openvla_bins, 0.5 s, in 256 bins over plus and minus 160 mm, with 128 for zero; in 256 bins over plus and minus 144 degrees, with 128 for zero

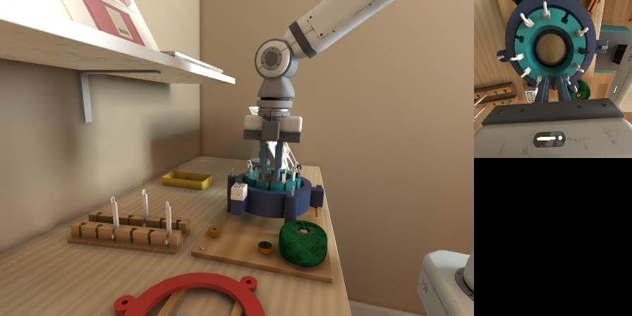R 70 34 530, -3 97 23, 97 8 -24, 16. Base. Camera 1060, 3 -98 -22

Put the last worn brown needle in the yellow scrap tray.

128 129 128 128 128 128 29 128 128 128
